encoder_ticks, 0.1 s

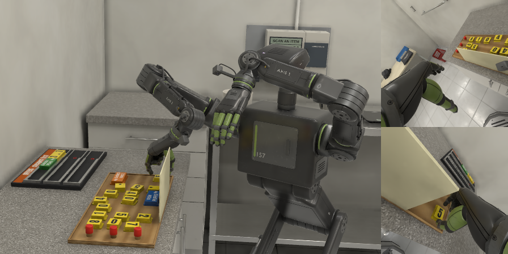R joints 137 49 -128 132 90 -104 125, 351 -296 41, -17 -10 -98, 51 -86 0, 26, tips 15 18 124, 15 75 125, 6 43 74, -10 41 66, -22 40 59. L joints 128 16 -83 95 92 -97 79, 427 -9 238, 0 0 -100, -100 0 0, 96, tips 15 12 123, 21 -106 124, 4 -106 125, -13 -107 122, -28 -104 102. Torso joints 278. Base. Camera 1713 714 671, -81 -53 -27, -55 83 3
3607,2607,594,3547,3073,869,3473,26,15,18,124,15,75,125,6,43,74,-10,41,66,-22,40,59,3504,2232,1102,3128,3091,943,2946,96,15,12,123,21,-106,124,4,-106,125,-13,-107,122,-28,-104,102,278,0,0,2048

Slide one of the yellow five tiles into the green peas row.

3594,2604,590,3549,3063,875,3482,26,15,18,124,15,75,125,6,43,74,-10,41,66,-21,40,59,3504,2232,1102,3128,3091,943,2946,96,15,12,123,21,-106,124,4,-106,125,-13,-107,122,-28,-104,102,278,0,0,2048
